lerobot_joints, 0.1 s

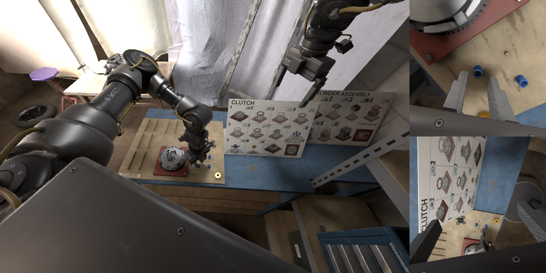R joints 134 -6 -139 73 -49 57 -145, 590 -66 402, 0 0 -100, -71 -70 0, 110. L joints 90 25 -120 123 -65 -15 70, 391 187 64, 0 0 -100, 91 -41 0, 29. Torso joints 780. Base. Head 24 52. Camera 119 31 669, 56 25 -79, 41 -91 0
{"right_j1.pos": 134.2, "right_j2.pos": -5.5, "right_j3.pos": -139.1, "right_j4.pos": 73.1, "right_j5.pos": -49.4, "right_j6.pos": 56.6, "right_j7.pos": -144.9, "right_grip.pos": 100, "left_j1.pos": 90.3, "left_j2.pos": 24.7, "left_j3.pos": -119.7, "left_j4.pos": 122.8, "left_j5.pos": -64.5, "left_j6.pos": -15.1, "left_j7.pos": 70.2, "left_grip.pos": 26, "t1.pos": 780.3, "forward.pos": 0.0, "left.pos": 0.0, "turn_left.pos": 0.0, "pan.pos": 24.0, "tilt.pos": 52.0}

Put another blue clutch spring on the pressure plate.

{"right_j1.pos": 134.3, "right_j2.pos": -5.5, "right_j3.pos": -139.0, "right_j4.pos": 73.1, "right_j5.pos": -49.4, "right_j6.pos": 56.6, "right_j7.pos": -144.9, "right_grip.pos": 100, "left_j1.pos": 87.3, "left_j2.pos": 24.5, "left_j3.pos": -120.4, "left_j4.pos": 120.2, "left_j5.pos": -63.3, "left_j6.pos": -17.4, "left_j7.pos": 67.8, "left_grip.pos": 26, "t1.pos": 780.4, "forward.pos": 0.0, "left.pos": 0.0, "turn_left.pos": 0.0, "pan.pos": 24.0, "tilt.pos": 52.0}
